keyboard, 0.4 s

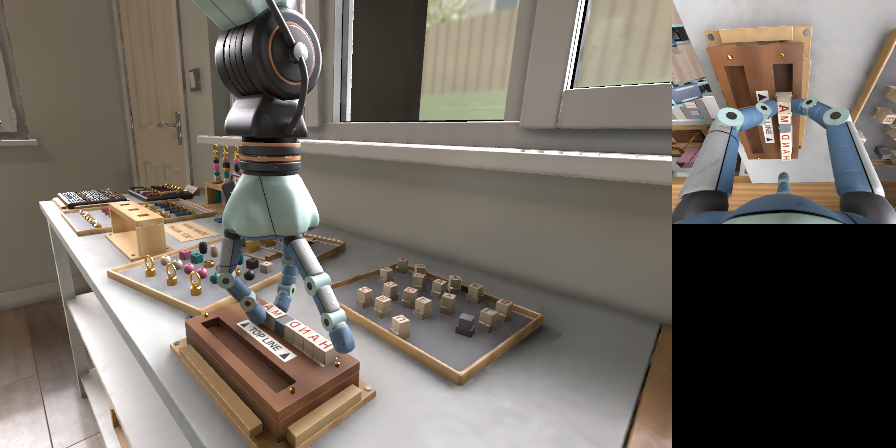R -64 188 350, 0 100 0, 98 0 20, 81, tips 0 -16 147, 15 8 147, -97 56 127. Base. Camera 1003, 1 25 97, 100 -2 0

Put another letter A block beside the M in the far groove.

> z4 thumb 0 -5 1 index 5 5 1
